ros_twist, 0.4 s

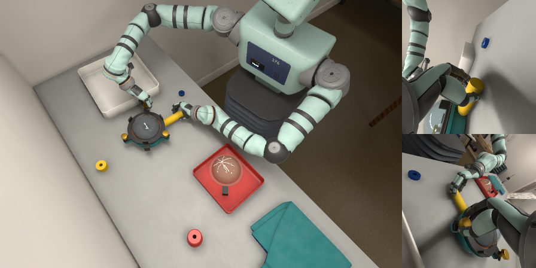R 497 -323 90, 0 0 -100, -16 99 0, 21, tips 13 22 105, 18 56 106, 3 56 106. L 412 -214 23, 36 -39 -84, 19 92 -35, 25, tips 12 -21 104, 17 -58 105, 2 -58 105. Base. Camera 816 268 979, -37 -31 -88, -66 75 1

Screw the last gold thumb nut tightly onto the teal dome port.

right_twist: {linear: {x: 0.000, y: -0.001, z: 0.000}, angular: {x: -0.01, y: 0.00, z: -0.28}}
right_gripper: {position: 0.004}
right_thumb: {thumb_x: 0.003, thumb_y: 0.036, thumb_z: -0.013}
right_index: {index_x: -0.002, index_y: -0.022, index_z: -0.008}
right_middle: {middle_x: 0.002, middle_y: -0.016, middle_z: -0.006}
left_twist: {linear: {x: 0.000, y: 0.000, z: 0.000}, angular: {x: 0.00, y: 0.00, z: 0.00}}
left_gripper: {position: 0.010}
left_thumb: {thumb_x: 0.000, thumb_y: 0.000, thumb_z: 0.000}
left_index: {index_x: 0.000, index_y: 0.000, index_z: 0.000}
left_middle: {middle_x: 0.000, middle_y: 0.000, middle_z: 0.000}
cmd_vel: {linear: {x: 0.000, y: 0.000}, angular: {z: 0.000}}
